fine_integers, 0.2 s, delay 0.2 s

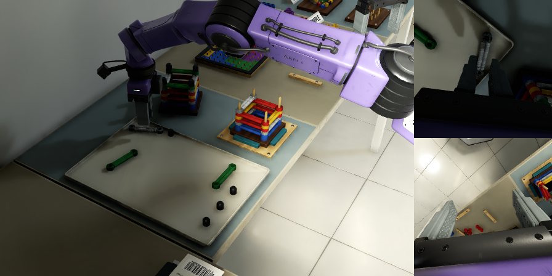R 359 8 1042, 0 0 -100, 0 100 0, 94. L 584 501 829, 0 0 -100, 80 -59 0, 23. Base. Camera -453 886 1622, 69 -37 -62, -48 -88 0
35855,763,104170,-1,-31414,-1,9400,58442,50085,82873,-28029,-14135,25,2339,0,0,0

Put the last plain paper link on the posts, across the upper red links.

35868,754,104166,-1,-31415,-3,9400,58464,50005,82680,-28060,-14078,26,2339,16,-2,-6
